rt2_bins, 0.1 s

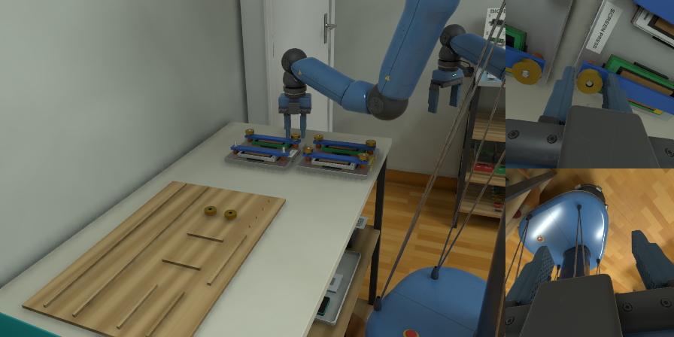R 243 -262 81, 0 0 -100, -26 -97 0, 94. L 507 186 63, 0 0 -100, 83 55 0, 36. Base. Camera -324 1152 567, 66 -61 -44, -70 -71 -6

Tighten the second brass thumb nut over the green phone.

0 128 128 128 128 128 128 0 128 128 128 128 128 163 158 128 128 128
